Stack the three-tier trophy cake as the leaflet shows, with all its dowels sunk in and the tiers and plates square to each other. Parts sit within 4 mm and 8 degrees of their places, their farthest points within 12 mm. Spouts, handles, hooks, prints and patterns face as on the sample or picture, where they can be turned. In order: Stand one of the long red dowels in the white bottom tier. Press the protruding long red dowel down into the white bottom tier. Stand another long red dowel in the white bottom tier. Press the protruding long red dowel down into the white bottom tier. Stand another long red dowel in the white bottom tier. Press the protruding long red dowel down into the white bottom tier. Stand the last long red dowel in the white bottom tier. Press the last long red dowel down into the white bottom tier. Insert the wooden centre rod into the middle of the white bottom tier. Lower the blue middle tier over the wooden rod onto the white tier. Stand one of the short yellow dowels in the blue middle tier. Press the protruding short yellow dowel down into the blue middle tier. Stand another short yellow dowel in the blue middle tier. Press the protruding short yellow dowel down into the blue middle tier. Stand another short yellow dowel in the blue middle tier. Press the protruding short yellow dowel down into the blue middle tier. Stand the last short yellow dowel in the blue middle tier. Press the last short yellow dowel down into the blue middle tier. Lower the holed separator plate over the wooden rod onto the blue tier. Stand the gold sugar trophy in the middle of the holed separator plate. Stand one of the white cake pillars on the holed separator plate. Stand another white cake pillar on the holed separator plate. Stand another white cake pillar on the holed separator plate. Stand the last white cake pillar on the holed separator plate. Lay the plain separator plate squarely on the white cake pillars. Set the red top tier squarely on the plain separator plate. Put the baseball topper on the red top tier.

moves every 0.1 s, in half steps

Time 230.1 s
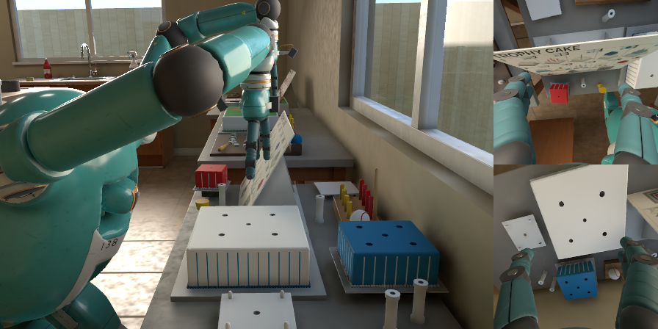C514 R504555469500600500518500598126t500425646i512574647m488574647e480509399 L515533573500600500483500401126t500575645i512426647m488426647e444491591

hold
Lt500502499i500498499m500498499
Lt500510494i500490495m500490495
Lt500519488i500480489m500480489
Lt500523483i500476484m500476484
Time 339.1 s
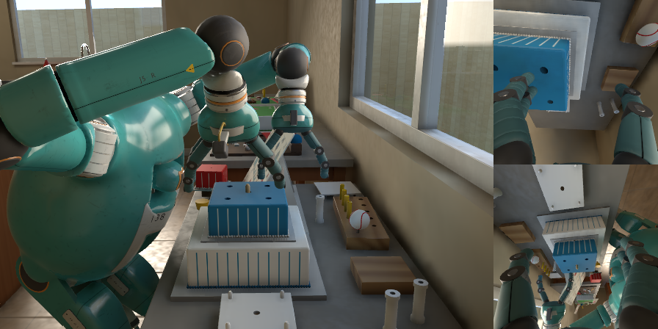C514 R494550421504591541400501509126t500425645i512573646m488573647e423521378 L525566484500598480600500499119t500570646i512433647m488434647e528508571

R494490467502502500500t500502501 L567498498504498498500t500498500i500511500m500511500
R498496484t500501501i500497501m500498501 L563500512t500490500i500511500m500511500
Rt500509503i500492502m500493502 L557500525504498500500t500490500i500512500m500511500
Rt500503501i500498500m500498500 L554500537t500490500i500511500m500511500
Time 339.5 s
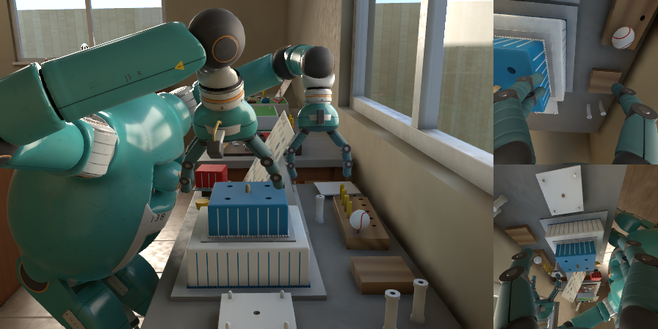C514 R493548417505590542401500510125t500427646i512569647m488570648e421520378 L539566486500599483600500500098t500562646i512447647m488446647e529510571

Rt500509503i500495502m500495502 L549502542504498498500t500492500i500512500m500511500
Rt500498499i500504499m500504499 L545506548504498498500t500492500i500512500m500512500
Rt500497498i500504499m500504499 L538510553504498500500t500491500i500512500m500512500
L531514558504498500500t500491500i500512500m500512500
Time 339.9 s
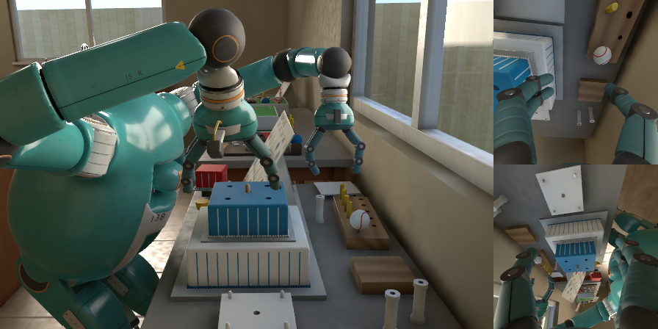C514 R493549417505591542401500510122t500430647i512569648m488569648e421520378 L549567496501599486600500501075t500552646i512460647m488460647e529513578

L527518560504498498500t500490500i500512500m500512500
L523520559504498498500t500490500i500512500m500512500
L519520561504498500500t500490500i500505500m500507500
L517522562504498500500t500489500i500506500m500506500e491506543
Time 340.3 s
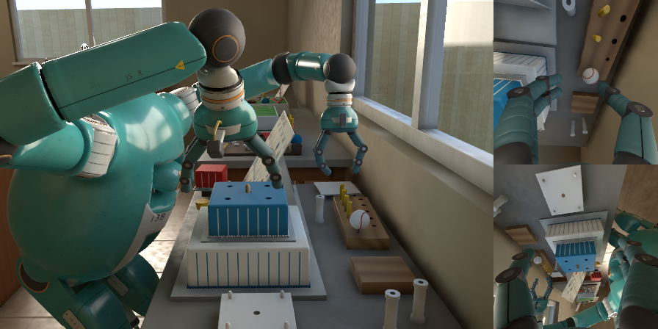C514 R493549417505591542401501510126t500428645i512571647m488571647e421520378 L554571509501599489600499503050t500541646i512473647m488473647e528515587

L517524560504498500500t500488500m500504500e489504541
L517524560504498500500t500488500
L517524560504498500500t500496499i500504499m500505499
L519524563504498500500t500487496i500511497m500511497
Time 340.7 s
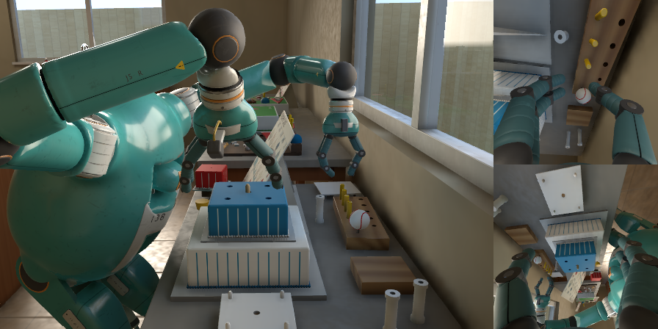C514 R493549417505591542401501510126t500428645i512571647m488571647e421521378 L558576523501600491600499504034t500528646i512477647m488477647e526517597

L519524563504498500500t500496499i500502499m500502499
L517524560504498500500t500488497i500507498m500506498
L517522560504498500500t500502502i500494502m500494502
L517522560506498501500
